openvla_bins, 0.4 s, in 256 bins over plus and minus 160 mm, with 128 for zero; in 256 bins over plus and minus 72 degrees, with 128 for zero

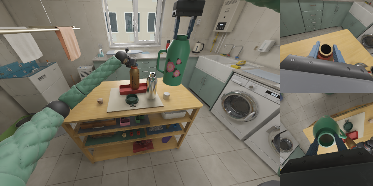R 198 -271 443, 0 81 58, -100 3 -4, 51. L -49 -257 841, 38 -5 93, 90 25 -35, 41. Base. Head -8 35. Camera 571, 0 -81 -58

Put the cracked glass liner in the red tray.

128 128 128 128 128 128 97 128 140 136 128 128 128 88 128 128 128 128 128
